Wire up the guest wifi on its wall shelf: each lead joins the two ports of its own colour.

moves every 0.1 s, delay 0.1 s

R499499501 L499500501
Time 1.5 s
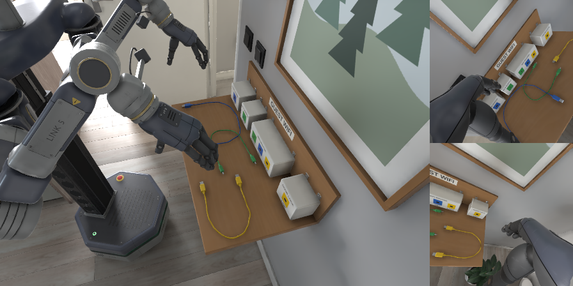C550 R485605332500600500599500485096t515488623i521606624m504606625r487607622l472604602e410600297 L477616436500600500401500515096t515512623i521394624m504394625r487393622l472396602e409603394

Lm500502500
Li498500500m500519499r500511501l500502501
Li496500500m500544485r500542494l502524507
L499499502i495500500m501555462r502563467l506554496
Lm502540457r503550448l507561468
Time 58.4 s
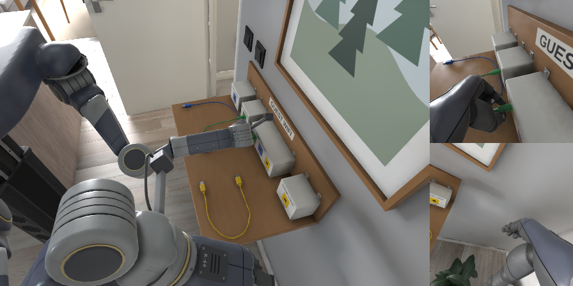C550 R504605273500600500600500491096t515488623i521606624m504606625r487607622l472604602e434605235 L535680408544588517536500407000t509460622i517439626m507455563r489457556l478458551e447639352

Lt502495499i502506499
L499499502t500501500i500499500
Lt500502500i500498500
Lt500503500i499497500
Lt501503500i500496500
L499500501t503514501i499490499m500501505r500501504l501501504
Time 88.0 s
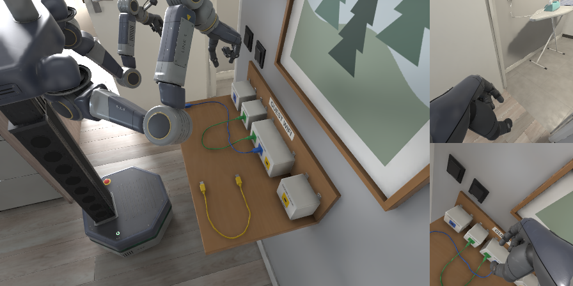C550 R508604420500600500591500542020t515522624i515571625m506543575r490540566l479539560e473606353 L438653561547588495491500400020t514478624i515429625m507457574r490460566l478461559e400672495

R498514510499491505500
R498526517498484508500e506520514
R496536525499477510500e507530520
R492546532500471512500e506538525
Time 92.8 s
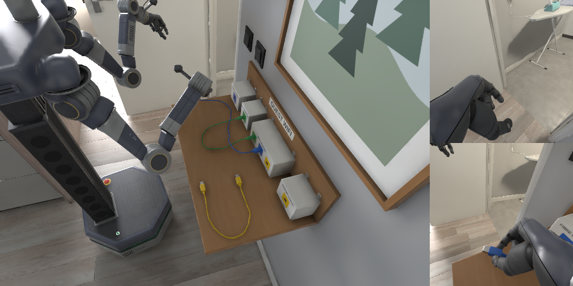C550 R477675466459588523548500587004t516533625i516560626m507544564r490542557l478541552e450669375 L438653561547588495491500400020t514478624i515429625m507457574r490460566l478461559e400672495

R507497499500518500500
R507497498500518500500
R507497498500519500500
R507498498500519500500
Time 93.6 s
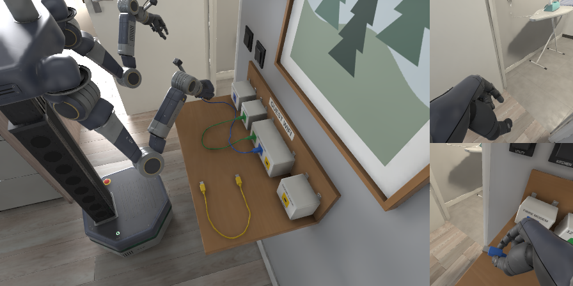C550 R485674465477588541588500548004t516533625i516560626m507545563r490542556l478541551e443675376 L438653561547588495491500400020t514478624i515429625m507457574r490460566l478461559e400672495

R507499499500519500500
R507499499500519500500
R507499499500518500500
R508500499500518500500
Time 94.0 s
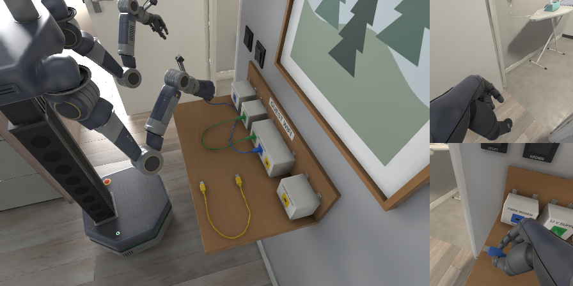C550 R489673465489588546598500522004t516533625i516560626m507545563r490542556l478541551e441676379 L438653561547588495491500400020t514478624i515429625m507457574r490460566l478461559e400672495

R508500499500519500500
R507500499499519500500
R507500500500518500500
R507500500500518500500
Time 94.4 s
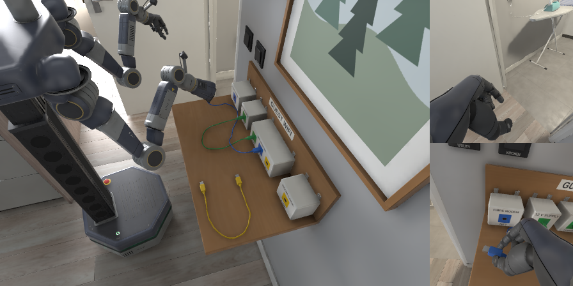C550 R494673465504588547600500491004t516533625i516560626m507545563r490542556l478541551e442675384 L438653561547588495491500400020t514478624i515429625m507457574r490460566l478461559e400672495

R507500500500519500500e510494512
R507500500500519499500
R507501499499518500500 L499499499
R507501500500518500500
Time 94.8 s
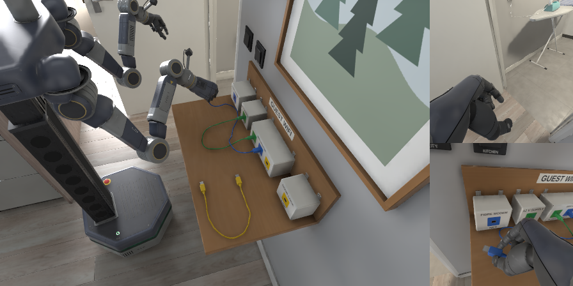C550 R497674465516588544594500466004t516533625i516560626m507545563r490542556l478541551e445673388 L438653561547588495491500400020t514478624i515429625m507457574r490460566l478461559e400672495

R507501500500519500500
R507501500500519500500
R507501500500518500500
R508502500500518500500
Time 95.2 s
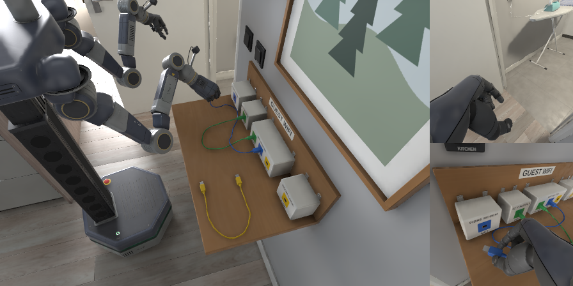C550 R502675465529588537579500439004t516533625i516560626m507545563r490542556l478541551e449670398 L438653561547588495491500400020t514478624i515429625m507457574r490460566l478461559e400672495

R507503500500518500500
R507503500500518500500e507488518
R507503501500519500500
R506504501500519500500
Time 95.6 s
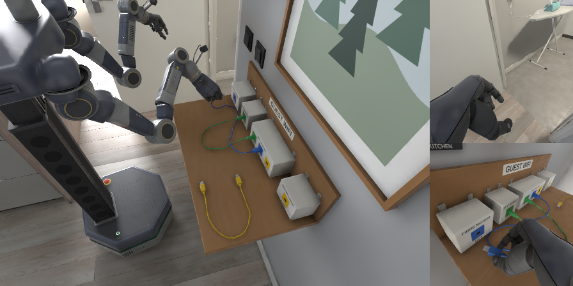C550 R505676466537588529562500421004t516533625i516560626m507545563r490542556l478541551e450666404 L438653561547588495491500400020t514478624i515429625m507457574r490460566l478461559e400672495

R506505501500518500500
R506505500500517500500
R506505500500517500500
R506504500500514500500
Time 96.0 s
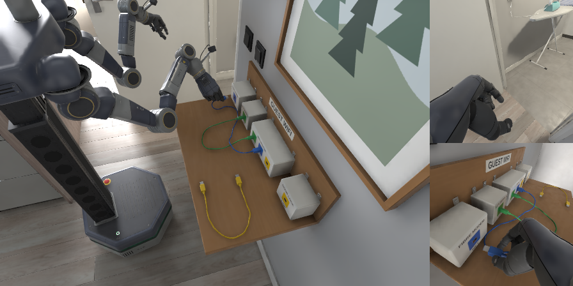C550 R508678466543588518538500407004t516533625i516560626m507545563r490542556l478541551e451661413 L438653561547588495491500400020t514478624i515429625m507457574r490460566l478461559e400672495

R505503500500510500500
R503502499
hold
R499500499500500500500
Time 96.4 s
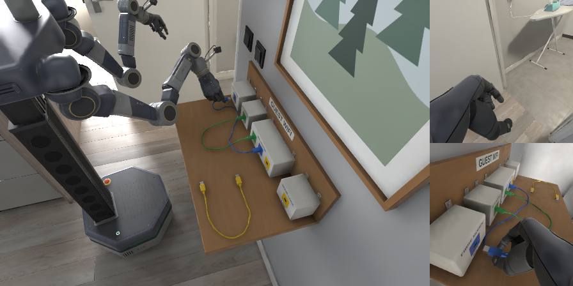C550 R510680466545588512526500403004t516533625i516560626m507545563r490542556l478541551e452658418 L438653561547588495491500400020t514478624i515429625m507457574r490460566l478461559e400672495

hold
R499499499
hold
R504499500500500499500
R508498501500501497500
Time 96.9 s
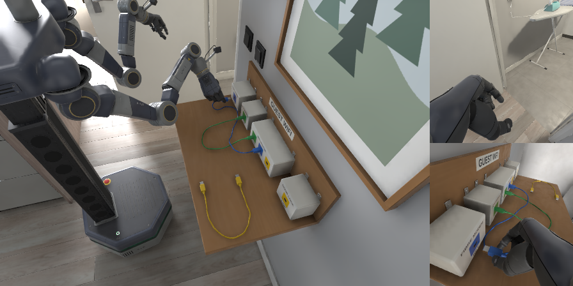C550 R510680466545588512526500403004t516533625i516560626m507545563r490542556l478541551e452658418 L438653561547588495491500400020t514478624i515429625m507457574r490460566l478461559e400672495

R509498501
R507499501
R505499501
R503499500
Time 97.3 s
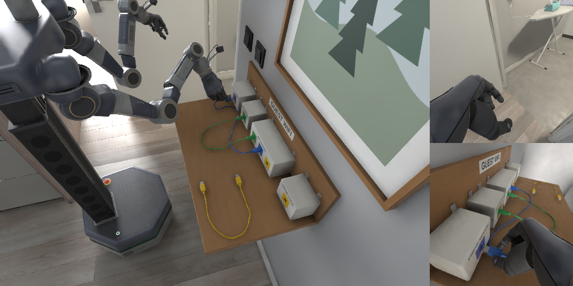C550 R514680467547587512525499403004t516533625i516560626m507545563r490542556l478541551e453656419 L438653561547588495491500400020t514478624i515429625m507457574r490460566l478461559e400672495

R503499500500501500500
R503498500500502500500
R503499501500503500500
R503499500500504499500
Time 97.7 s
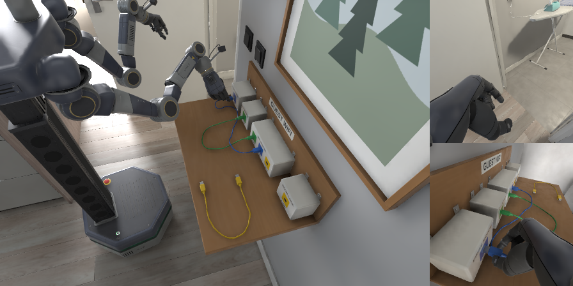C550 R516679467548587510523499403004t516534625i516560626m507545563r490542556l478541551e453654421 L438653561547588495491500400020t514478624i515429625m507457574r490460566l478461559e400672495

R502500500t503511497i502490497m500500499r500501500l500501499
R502500499500501500500t503513496i502488496
Rt503515495i502485495
R501499499t503517494i502484494
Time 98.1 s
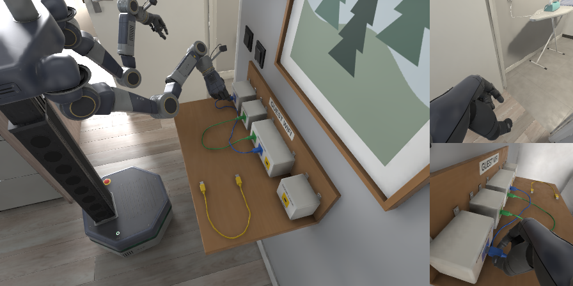C550 R516679468548587509520499402004t516534625i516560626m507545563r490542556l478542551e453652423 L438653561547588495491500400020t514478624i515429625m507457574r490460566l478461559e400672495

Rt504520493i504480492
R502499500500503500500t505530487i506471486m500500501l501500501
R504500500500506500500t506534484i507467483
R505500502500508499500i506466482
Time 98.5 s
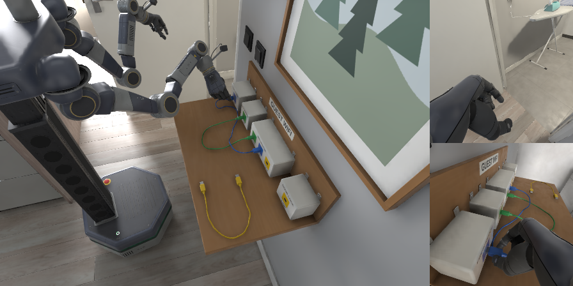C550 R517679468548587508518499402003t516535624i517559626m507545563r490543556l478542551e453651424 L438653561547588495491500400020t514478624i515429625m507457574r490460566l478461559e400672495

R506500502500508499500i507467482
R508500502501507500500m500500499
R508500502501505500500
R508500502501503499500
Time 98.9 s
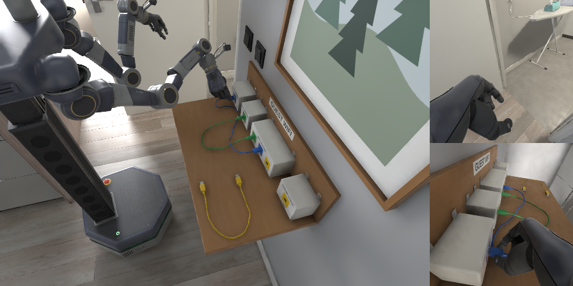C550 R518679469548588502507498400002t514536624i516560625m507545563r490543556l478542551e453645429 L438653561547588495491500400020t514478624i515429625m507457574r490460566l478461559e400672495

R507499502
R507499502
R507500503t511531485l500500499
hold
